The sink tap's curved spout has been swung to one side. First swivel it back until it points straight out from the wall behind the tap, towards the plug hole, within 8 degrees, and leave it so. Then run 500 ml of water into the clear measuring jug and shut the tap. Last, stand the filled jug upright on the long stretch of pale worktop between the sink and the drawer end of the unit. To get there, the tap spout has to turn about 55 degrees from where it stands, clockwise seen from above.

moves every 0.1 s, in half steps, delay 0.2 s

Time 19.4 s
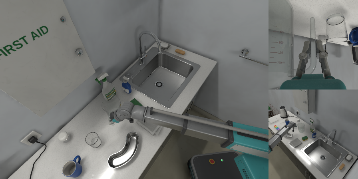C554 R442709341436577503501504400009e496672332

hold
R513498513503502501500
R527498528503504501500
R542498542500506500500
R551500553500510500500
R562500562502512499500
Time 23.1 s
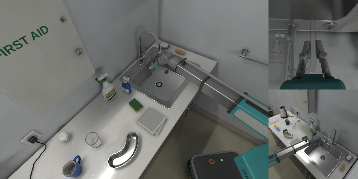C554 R512709452448576539445505417009e552672414

R500526500e498524501
R500534500e498534501
R500544500e498540501
R500552500e495544503
R499558498500500500500e495544503
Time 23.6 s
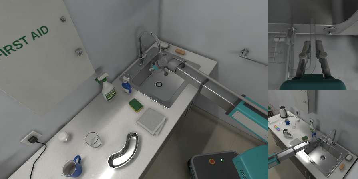C554 R512715452448576539445505417009e552677414

R501556497e497544502
R502550499e500544500
R502552499e500544500
R500552500e498544501
R500550500e498544501
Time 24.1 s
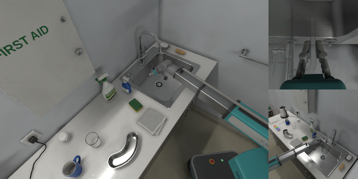C554 R512728452449577538445504416009e551689414

R500550500e500544500
R500550500e500544500
R500552500e498544501
R502550499e500544500
R502552499e500544500
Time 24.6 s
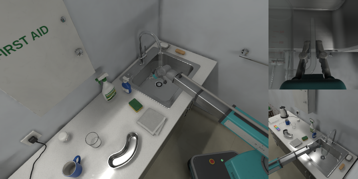C554 R512741452449577538445504416009e551702414

R500550500e498544501
R500552500e498544501
R500550500e498544501
R500552500e498544501
R502548499e500544500
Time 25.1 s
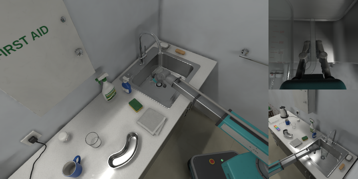C554 R512753452449577538445504416009e551714414

R502540499e502544496
R500530500e502534496
R500516500e500518500
hold
hold
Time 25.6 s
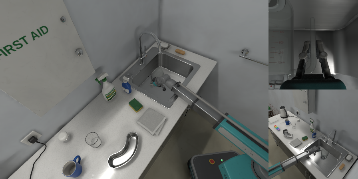C554 R512764452448576539445505417009e552726414

R500500500500500500520
hold
hold
hold
hold
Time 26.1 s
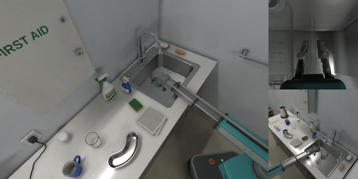C554 R512764452448576539445505416018e552727414

hold
R502500499
R517500489
R537502476499500498500
R543502470497502499500
R538502473
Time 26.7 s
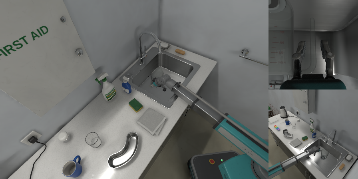C554 R513764452448576539445505416029e553727413

R522500483
R508500495
hold
hold
hold
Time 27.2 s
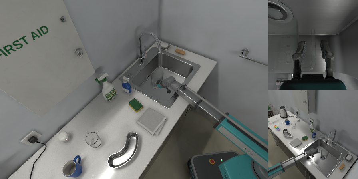C554 R521764446448577538444504417029e561727408

R499496498
R499486498e499486498
R500474500e500474500
R500464500e500464500
R500456500e502460499
R500446500e503456498
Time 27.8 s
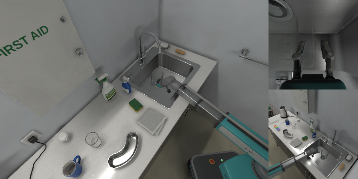C554 R521761446448577538444504417029e560724408

R500444500e505456497
R502446499e503456498
R500446500e502456499
R500448500e500456500
R500448500e500456500
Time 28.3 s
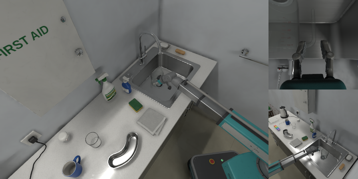C554 R521749446447576539444504417029e561712407

R500446500e502456499
R500448500e500456500
R500450500e500456500
R500448500e500456500
R500448500e500456500
